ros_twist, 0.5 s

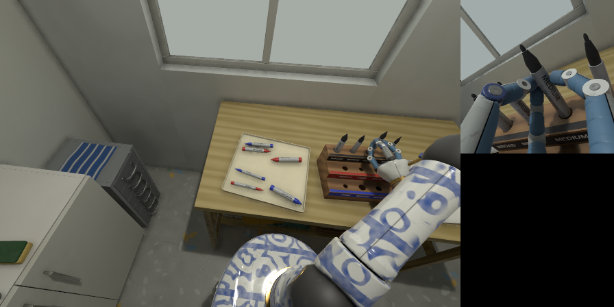R 568 -296 181, 97 22 4, 14 -45 -88, 12, tips 0 -8 147, 22 14 147, -7 3 146. Base. Camera 14 161 751, 61 8 -79, 13 -99 0

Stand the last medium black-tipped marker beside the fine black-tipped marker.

twist: {linear: {x: -0.001, y: 0.000, z: -0.026}, angular: {x: 0.00, y: 0.00, z: 0.00}}
gripper: {position: 0.000}
thumb: {thumb_x: 0.000, thumb_y: 0.000, thumb_z: 0.000}
index: {index_x: 0.000, index_y: 0.000, index_z: 0.000}
middle: {middle_x: 0.000, middle_y: 0.000, middle_z: 0.000}
cmd_vel: {linear: {x: 0.000, y: 0.000}, angular: {z: 0.000}}
